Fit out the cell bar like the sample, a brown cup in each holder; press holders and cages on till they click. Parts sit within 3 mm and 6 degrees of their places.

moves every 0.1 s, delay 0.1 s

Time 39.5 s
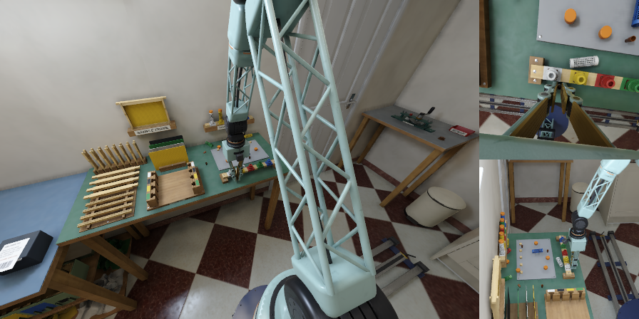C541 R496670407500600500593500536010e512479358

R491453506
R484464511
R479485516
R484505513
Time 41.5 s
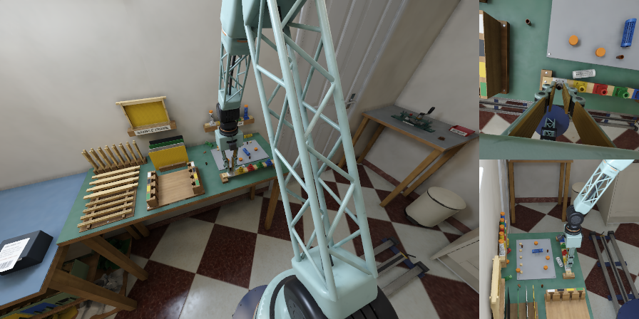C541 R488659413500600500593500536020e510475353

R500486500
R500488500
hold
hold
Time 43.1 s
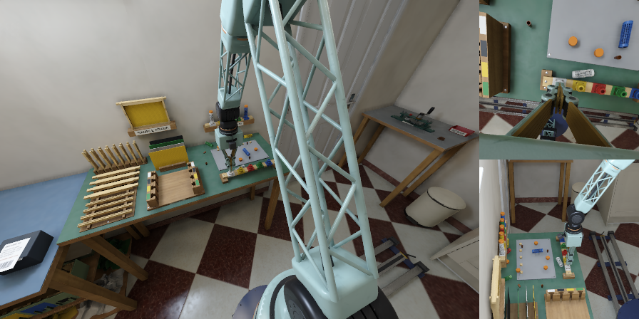C541 R488657414500600501593500536000e510474353

R500504500
R500503500
hold
hold
R503492504
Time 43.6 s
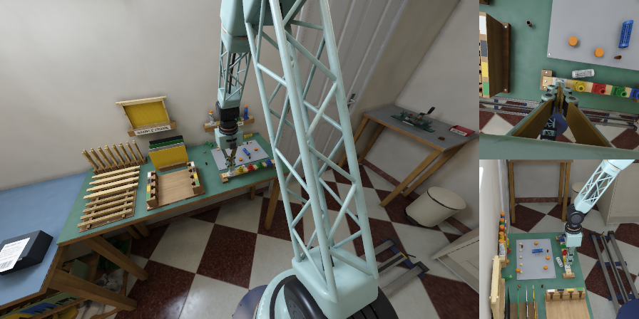C541 R488657414500600500593500536000e510474352

R507483510
R518486525
R529498540499500500526
R537507551
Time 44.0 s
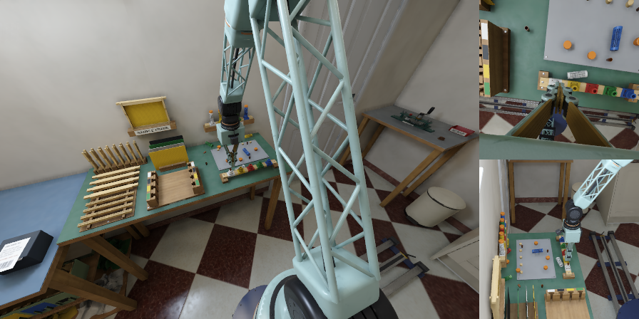C541 R494652421500600500593500536000e516475355

R538508552
R537509551
R535509548
R530510540
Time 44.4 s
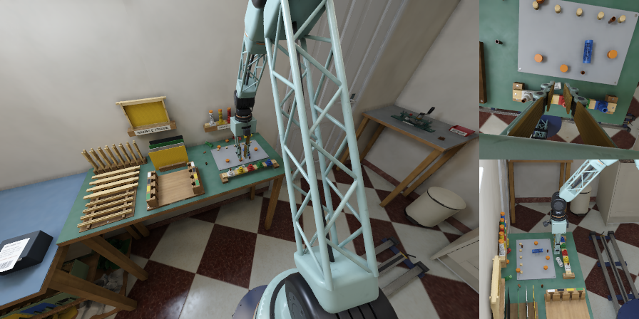C541 R510656442499600498593501536026e525484368

R523513531
R514515520
R507514510
R502509503
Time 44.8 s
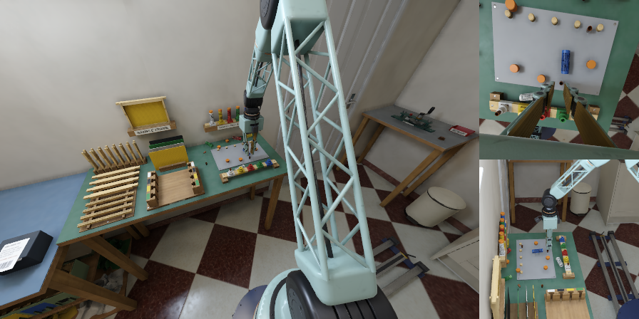C541 R518661454499600498593501536026e529490375

hold
hold
hold
hold
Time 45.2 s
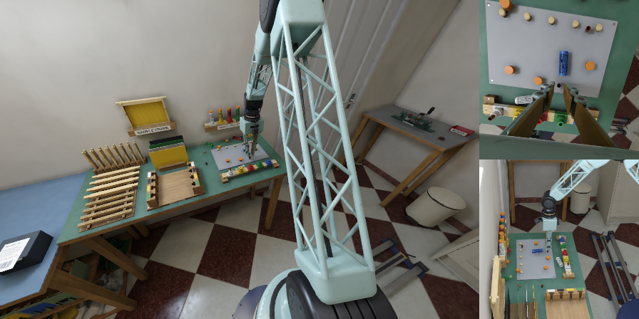C541 R519663454500600499593500536026e529491376

hold
R500499500
hold
hold
hold
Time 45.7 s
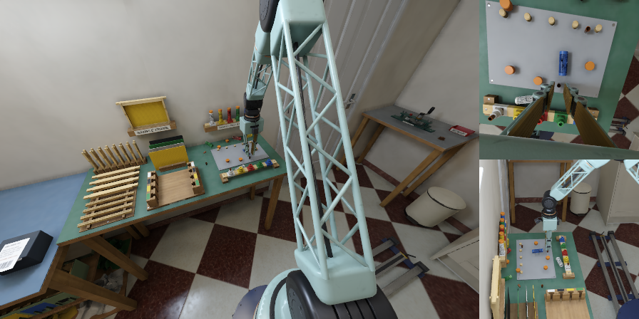C541 R519663454500600500593500536026e528491376

R500506500
R500512500
R499515500
R500513500501500500500
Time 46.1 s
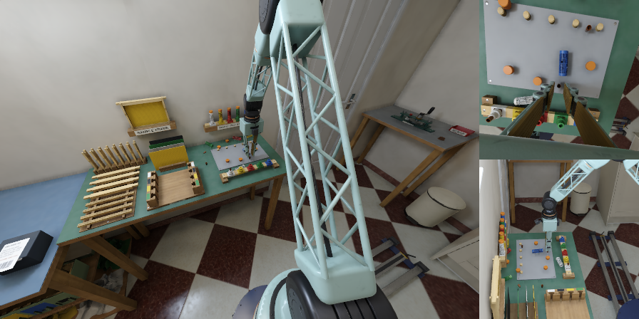C541 R519666454500600499593500536026e528493378

R500509500
R500506500
R500503500
hold
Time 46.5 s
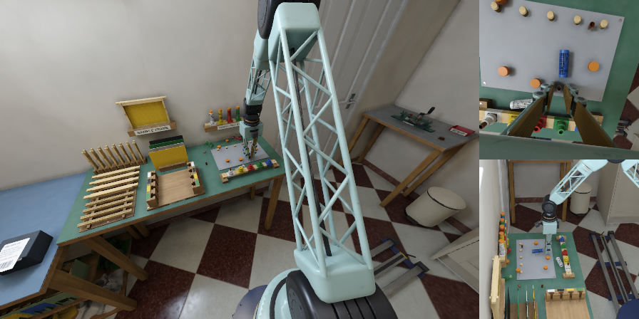C541 R518669454500600500593500536026e528495379

hold
R500499499500500500474
hold
R500500500
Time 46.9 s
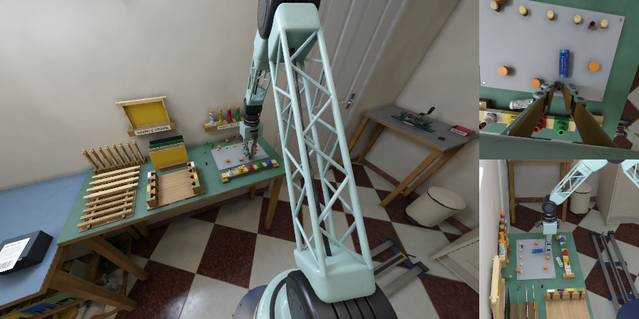C541 R519669454500600500593499536013e528494379

hold
hold
hold
R500499500
R501490499
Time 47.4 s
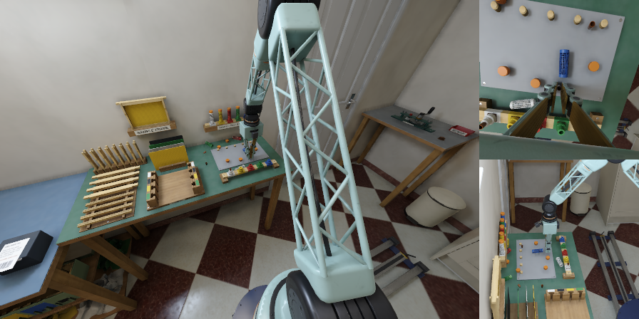C541 R519669454500600500593500536010e528494379

R503480495500501500500
R511474483500504500500
R519474471499507500500
R523475463499508500500
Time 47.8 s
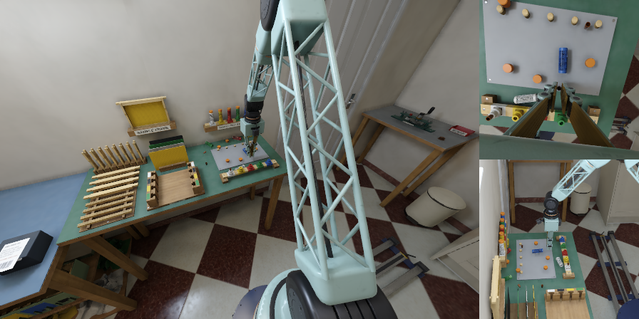C541 R521663451501600501594499533010e530489373

R523478463498509500500
R520485468498508500500
R517492474498505500500
R510502484498502499500
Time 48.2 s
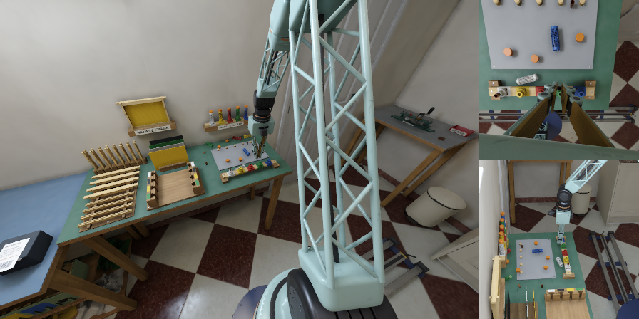C541 R531653435499600502598500521010e537475359

R504509493498501499500
R501509499
R500503500
hold
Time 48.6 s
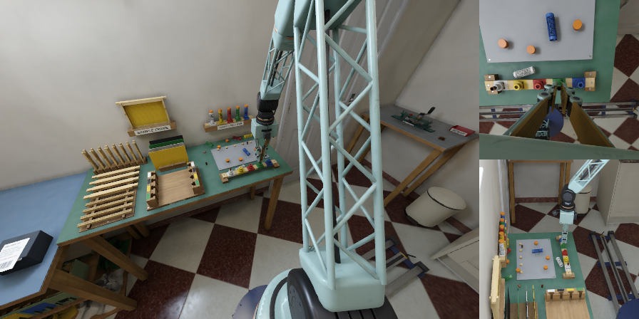C541 R533655432500600500598500519010e537476361

hold
R500503500
R500506500
R500508500
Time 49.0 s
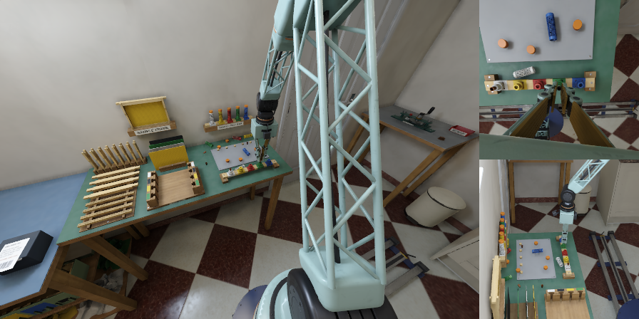C541 R533656432500600500598500519010e537477361

R500507500
R500505500
R500505500500500500510
R500504500500500500509
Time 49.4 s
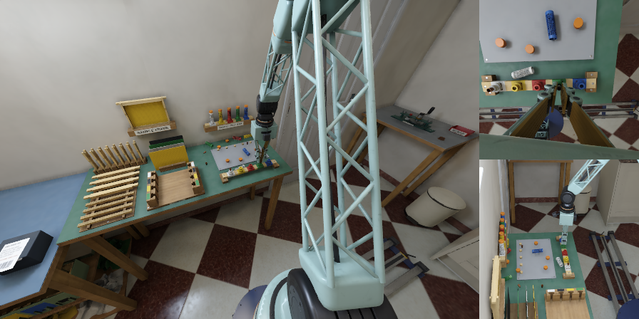C541 R533658432500600500598500519010e537478362

R500503500
hold
R500498500
R500492500
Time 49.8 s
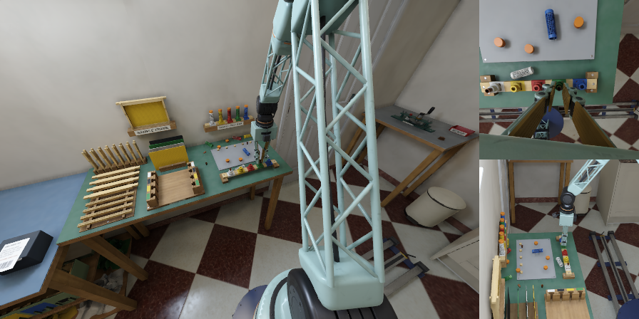C541 R533659432500600500598500519020e537478363

R500486500500500500480
R500489500
hold
R500501500
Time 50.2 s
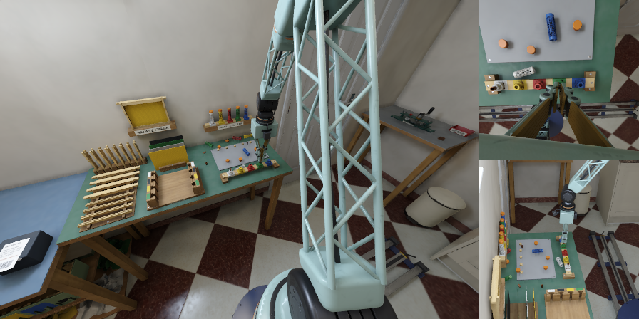C541 R533655432500600500598500519000e537476360

R500501500
R500506500
R500513500
R500515500
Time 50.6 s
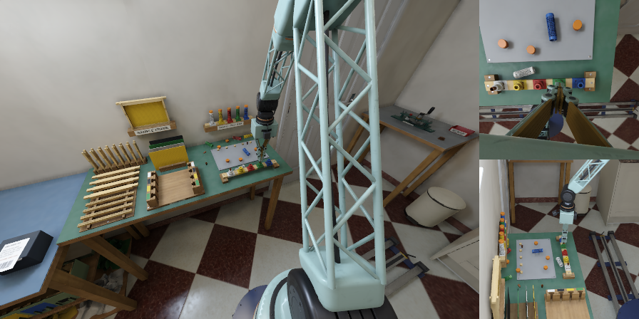C541 R533656432500600500598500519000e537477361

R500513500
R500514500
R500513500
R500509500
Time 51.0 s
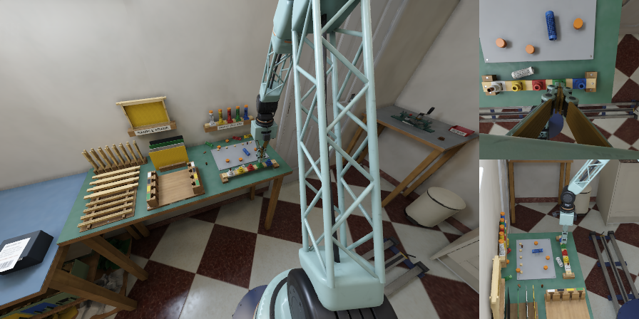C541 R533657432500600500598500519000e537478363

R500504500
R500503500
hold
hold
R499492505500501500500
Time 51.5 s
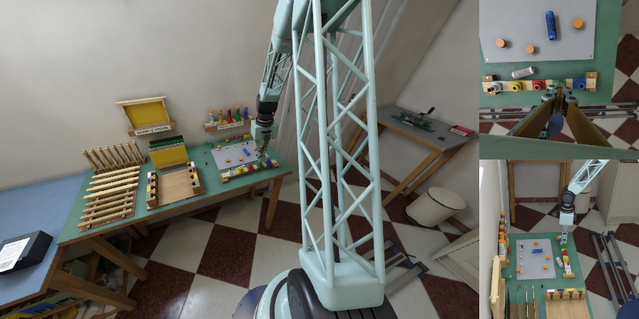C541 R533657432500600500598500519000e537477362

R497482513500503500500
R492484531500512500500
R487496550500522500526
R485507560499531500500
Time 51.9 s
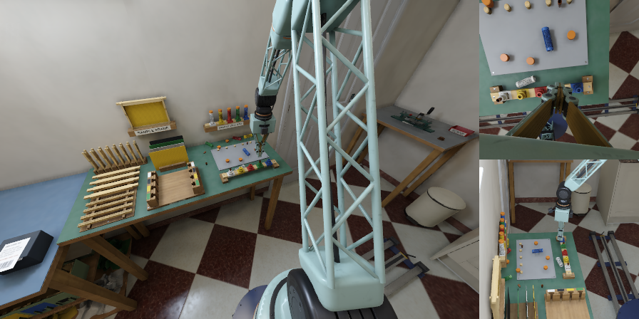C541 R530652441500600500600500507000e536477362

R484507562500537500500
R484507562502539500500
R484508562502540500500
R485507561502540500500
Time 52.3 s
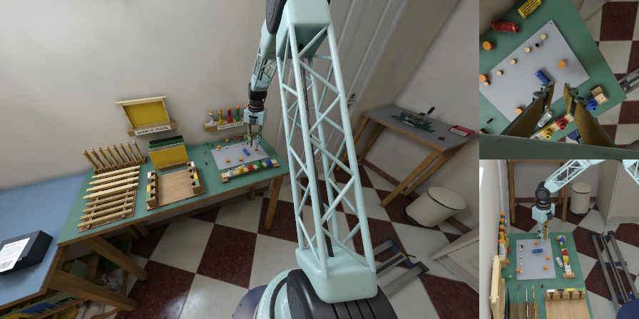C541 R524655467501600498589498454026e533492377

R485508561503538500500
R487510553503529500500
R489512543503519500500
R492514529504510500500
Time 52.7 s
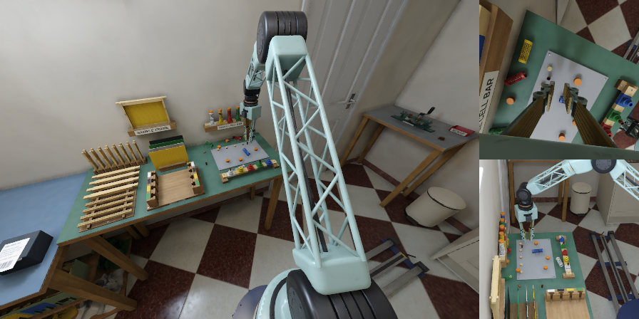C541 R518659493501600497555497416026e529514394

R495514516
R498509507503501501500
R499505502
hold
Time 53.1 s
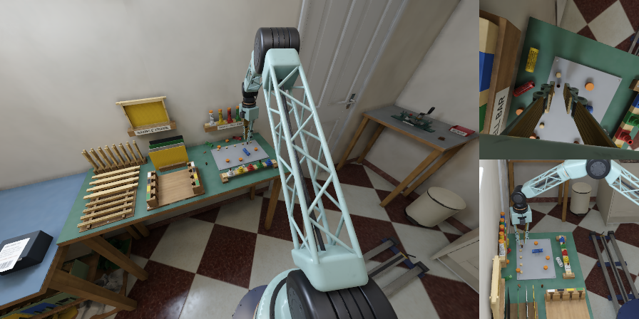C541 R517663497500600499551499414026e528519397

hold
R500506501
R499512501
R499515501
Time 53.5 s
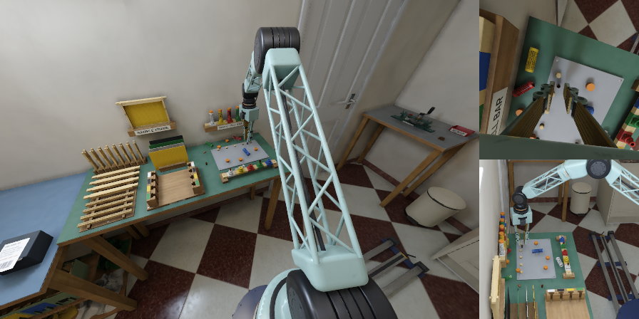C541 R517665497500600500551500414026e528519397

R499513500
R500508500501500500500
R500505500501500500474
R500502500
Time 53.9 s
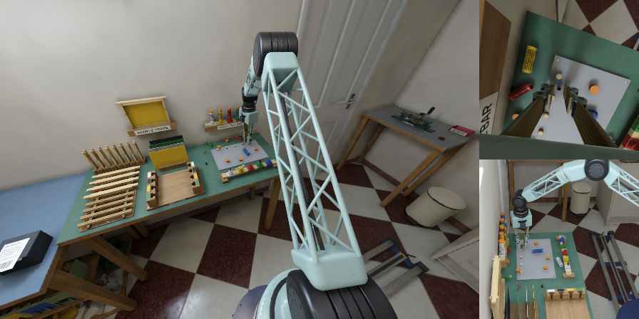C541 R517669497500600500551500414026e528521398

hold
hold
hold
hold
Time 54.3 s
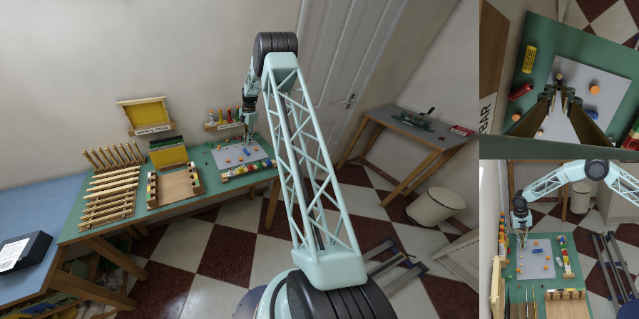C541 R517670497500600500551500414011e528521398

R500498499
R502489496500499500500
R506480490500497500500
R515477473500490500500
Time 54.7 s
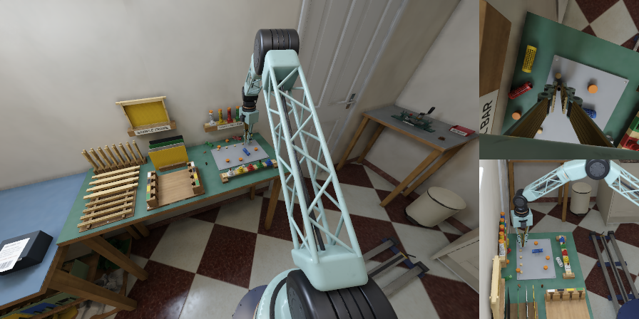C541 R518665495500600501553501415010e528517396

R523482456499481500500
R529484445499473500500
R531485442498467500500
R531487441497465499500
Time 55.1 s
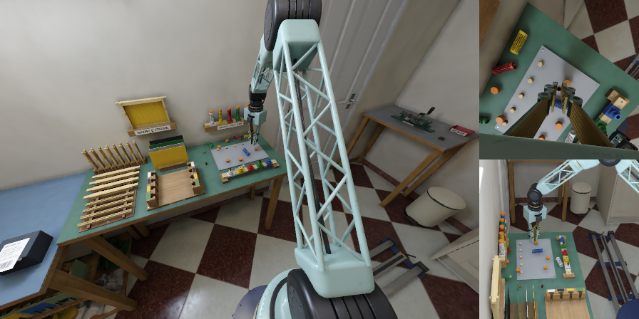C541 R527659477500600503577502436010e533502385

R531488442497465499500
R530488444496466498500
R529488447496469498500
R525493454497477499500
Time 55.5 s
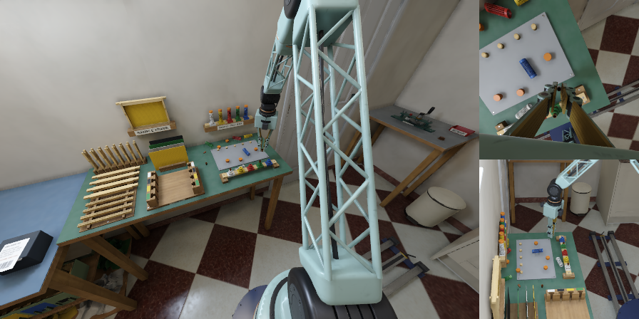C541 R540653452499600503598501482010e541485370

R520499463497485499500
R513506476497492499500
R507510488
R503508496
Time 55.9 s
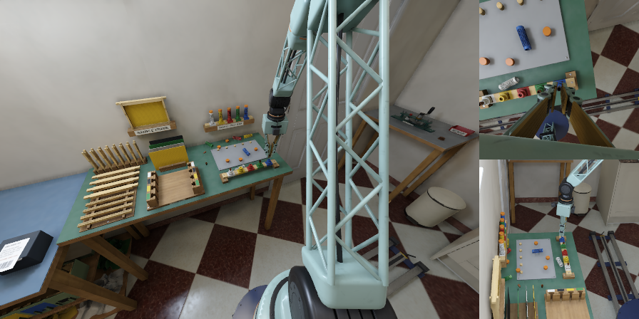C541 R547654438500600501600500502010e546478363

R501504499
R500500500
hold
hold
R500503500
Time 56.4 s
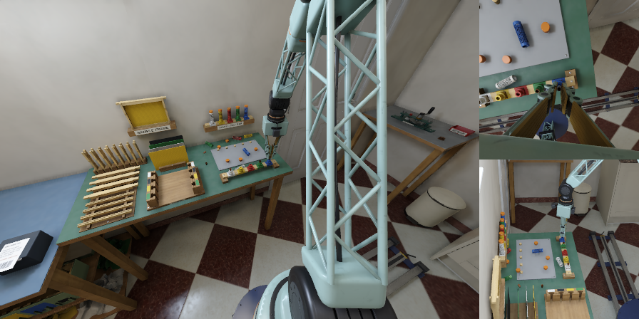C541 R548655437500600500600500502010e546478363

R500506501
R500507501
R500507500
R500506500
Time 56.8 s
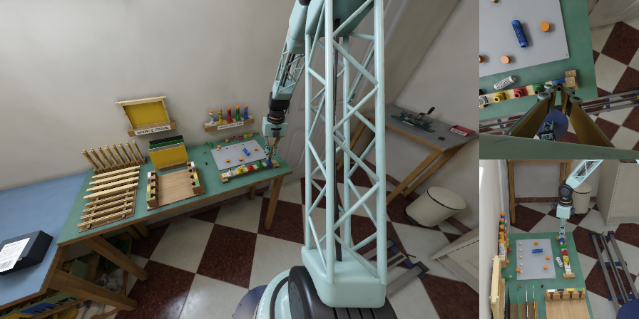C541 R548657438500600500600500502010e546480365

R500505500500500500510
R500504500500500500509
hold
hold
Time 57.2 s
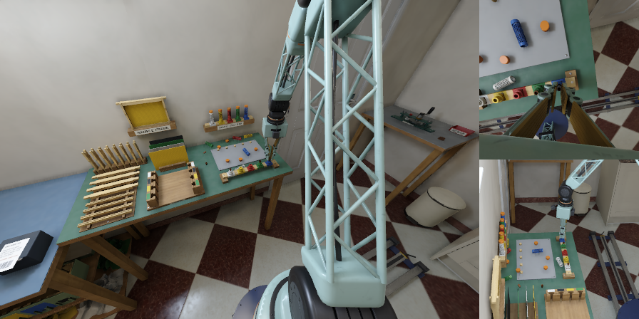C541 R548658438500600500600500502013e546480365

R500499500
R500491500
R500486500500500500480
R500488499
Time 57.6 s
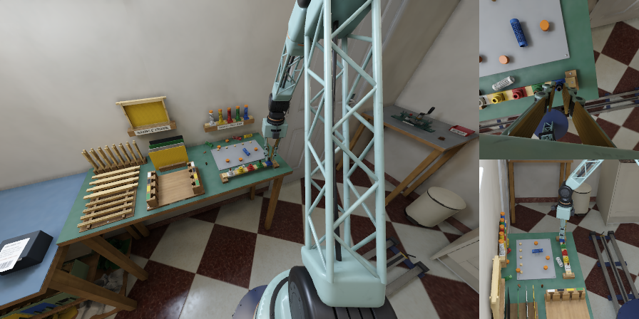C541 R548657438500600500600500502017e546479364

hold
hold
R500501500
R500507500
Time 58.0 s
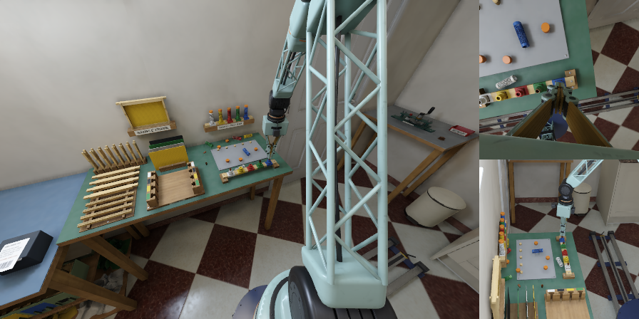C541 R548655437500600500600500502000e546478363

R500513500
R500515501
R500515500
R500515500
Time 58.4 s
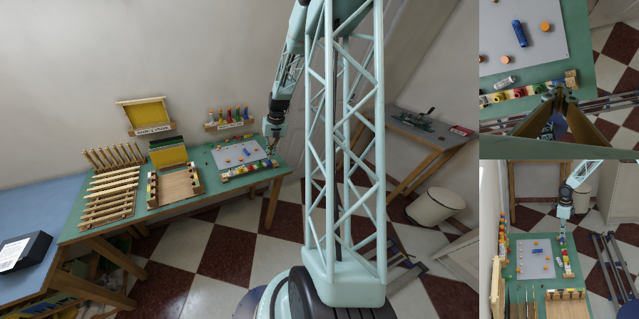C541 R548657438500600500600500502000e546480366

R500513500
R500508500
R500504500
R500503500
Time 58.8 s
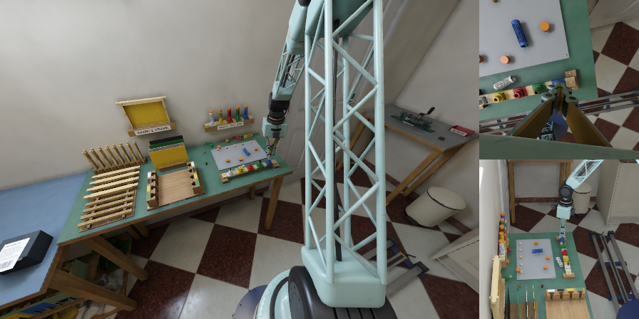C541 R548657438500600500600500502000e546480365

hold
hold
R495492500
R488483501
R471485501500501500500
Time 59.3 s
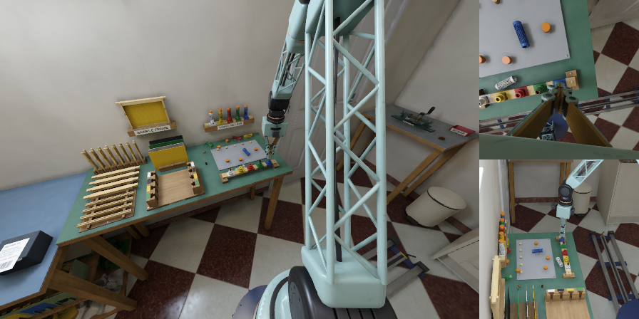C541 R545654438500600500600500502000e545478363

R454495502500502500526
R443502502499505500500
R440503502500506500500
R439505503500507501500
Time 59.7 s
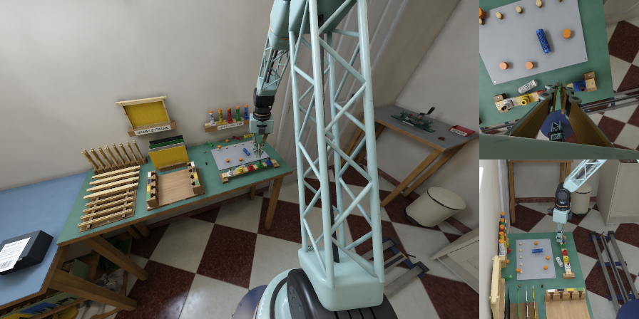C541 R526653439501600500600499496015e535478362

R439506502500507501500
R439506502500507501500
R438506502500507502500
R439505503501508502500
